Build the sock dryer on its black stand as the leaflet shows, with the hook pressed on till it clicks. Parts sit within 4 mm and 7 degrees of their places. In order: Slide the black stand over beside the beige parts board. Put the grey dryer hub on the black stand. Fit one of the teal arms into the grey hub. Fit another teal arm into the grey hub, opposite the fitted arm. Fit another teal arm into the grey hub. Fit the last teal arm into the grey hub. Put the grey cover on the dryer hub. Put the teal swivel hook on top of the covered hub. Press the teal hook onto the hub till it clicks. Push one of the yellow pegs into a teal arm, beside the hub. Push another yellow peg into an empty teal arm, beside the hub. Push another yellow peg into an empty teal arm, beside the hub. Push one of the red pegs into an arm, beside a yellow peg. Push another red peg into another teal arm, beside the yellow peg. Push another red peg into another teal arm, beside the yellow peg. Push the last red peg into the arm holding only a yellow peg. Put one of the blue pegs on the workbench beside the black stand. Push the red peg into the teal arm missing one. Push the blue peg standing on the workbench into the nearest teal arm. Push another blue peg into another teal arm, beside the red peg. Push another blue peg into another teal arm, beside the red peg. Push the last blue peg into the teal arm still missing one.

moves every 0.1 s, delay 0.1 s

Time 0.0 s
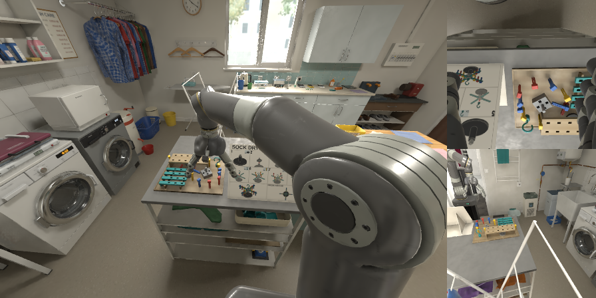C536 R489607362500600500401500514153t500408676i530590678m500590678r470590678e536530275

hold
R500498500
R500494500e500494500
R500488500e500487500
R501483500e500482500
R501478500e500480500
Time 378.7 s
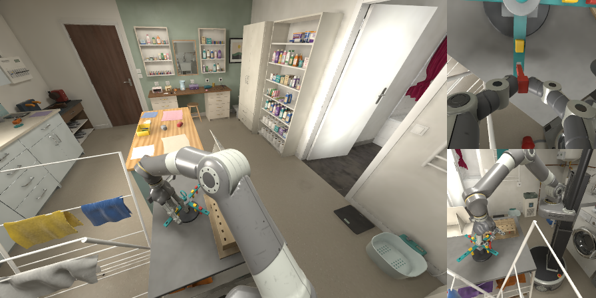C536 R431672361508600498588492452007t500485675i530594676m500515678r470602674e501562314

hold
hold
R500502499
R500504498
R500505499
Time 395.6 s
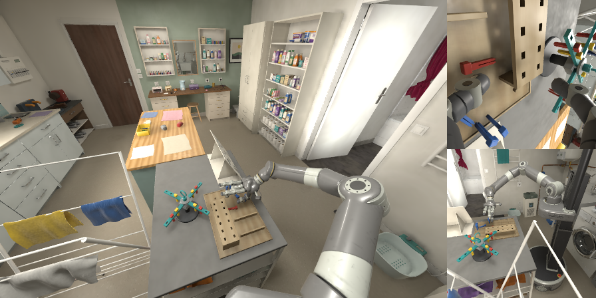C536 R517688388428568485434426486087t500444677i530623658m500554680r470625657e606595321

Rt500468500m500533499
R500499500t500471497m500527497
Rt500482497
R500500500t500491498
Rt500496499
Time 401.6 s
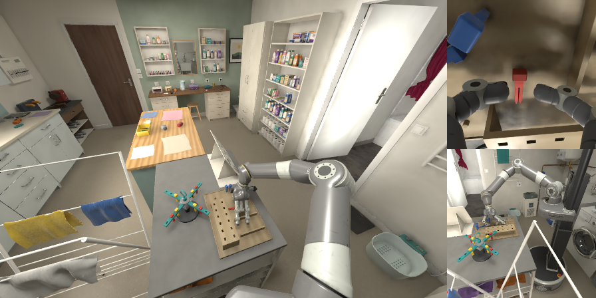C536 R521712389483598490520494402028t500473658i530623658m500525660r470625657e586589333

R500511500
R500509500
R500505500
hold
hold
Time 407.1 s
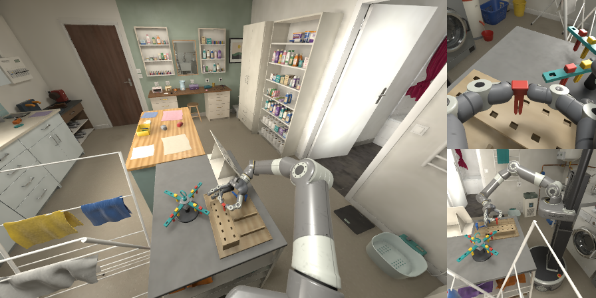C536 R500679369427536441437500578015t500478658i530595676m500516660r470594676e578593338

R498507495495518507500
R499507496497514506500
R500507497498511505500
R500508498499508504500t500504498m500493497
R500510498500504502500t500503499i500501499m500496498r500502500
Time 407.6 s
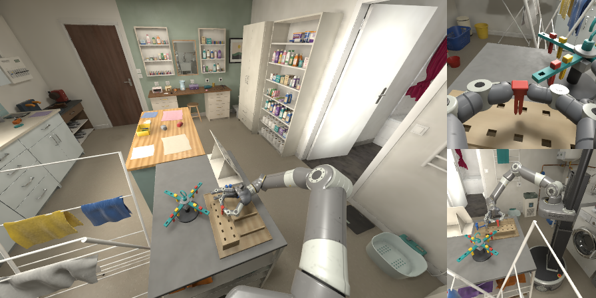C536 R499683368412523459458500591015t500478658i530595676m500516660r470594676e589596334

R500508499i500506497m500497499r500506497
R500504500i500509496r500508496
R500501500t500502499i500509496m500496498r500508496
Ri500506497r500506497
hold
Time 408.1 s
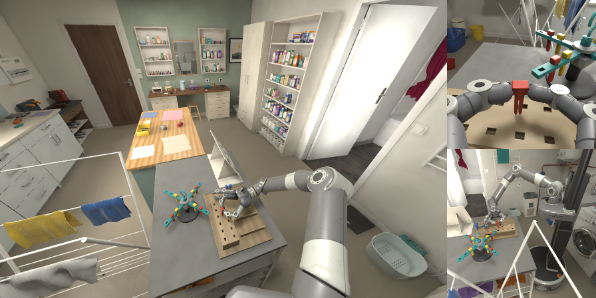C536 R499685368411523460459500591016t500478658i530604672m500517660r470604672e589597334

R499501499501500498500i500502498r500503498
R498503498503500496500
R498505497504500496500
R498505498
R499504499
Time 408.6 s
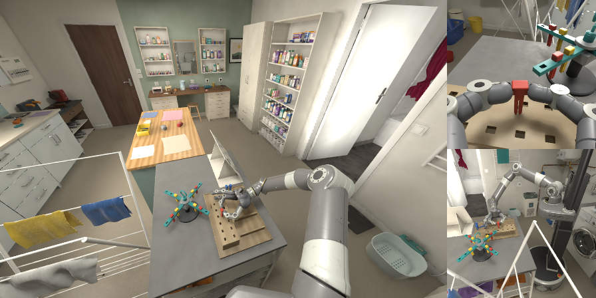C536 R498687367412529461459498591016t500478658i530606670m500517660r470607670e588595334

R500502500
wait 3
R500501500
hold
Ri500501500m500497499
Rt500501500m500499500
Rt500499500i500499500m500501500
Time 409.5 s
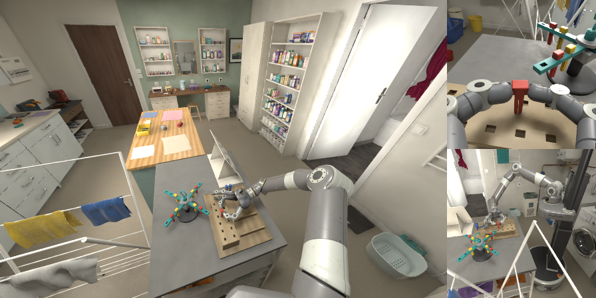C536 R498688367412529461459498591016t500478658i530607669m500517660r470607670e588595334

Rt500498500i500499500m500502500
Rt500496500m500503500
Rt500495500m500504500
Rt500495500i500509495m500507500r500508494
Rt500498500i500511493r500512491
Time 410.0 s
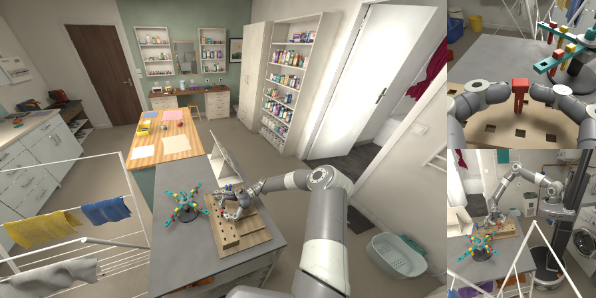C536 R498688367412529461459498591025t500473658i530606669m500521661r470607670e588595334

Ri500511492m500503499r500514490
Ri500510492r500510493
hold
Rr500502498
Ri500503498r500501499
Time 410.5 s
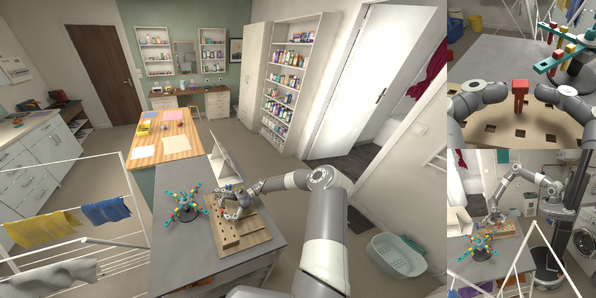C536 R498688367412529461459498591030t500472658i530622659m500525660r470623658e588595334

hold
Rr500501499
hold
hold
hold
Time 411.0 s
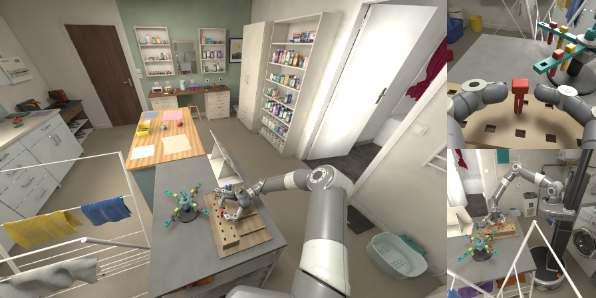C536 R498688367412529461459498591030t500472658i530625657m500525660r470624657e588595334

R500498500
R500491500
R500483500
R500483500
R500487500
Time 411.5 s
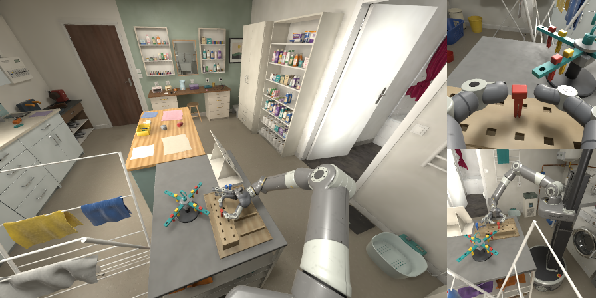C536 R498683367412529461459498591030t500472658i530625657m500525660r470624657e588591333

R500493500
hold
hold
hold
Rt500498503m500503503
Rt500486513m500516513
